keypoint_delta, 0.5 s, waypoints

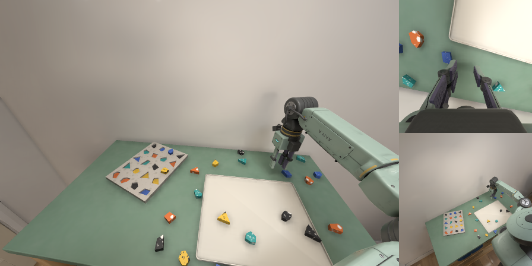R 324 430 439, 0 100 0, -99 0 -14, 36. Base. Camera 491, 0 54 84, 100 0 0

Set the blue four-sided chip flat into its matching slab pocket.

R549518487500499502501499499 B500500500
